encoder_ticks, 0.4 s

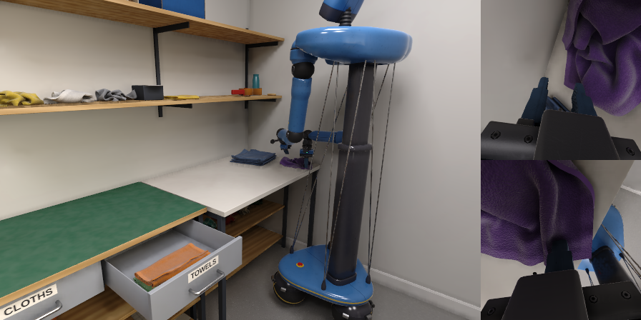R joints -21 -4 91 0 -87 57, 385 -99 820, 0 0 -100, -59 -80 0, 0. L joints -21 6 82 30 -49 -132, 550 -52 907, 46 -58 -67, -42 52 -74, 36. Torso joints 796. Base. Camera -1189 1204 1383, 87 -43 -25, -44 -90 1
1811,2003,3086,2048,1056,2700,0,1812,2118,2984,2388,1491,543,36,796,0,0,2048

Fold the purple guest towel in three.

1797,2024,3060,2049,1059,2714,0,1812,2119,2983,2388,1491,542,36,796,0,0,2048
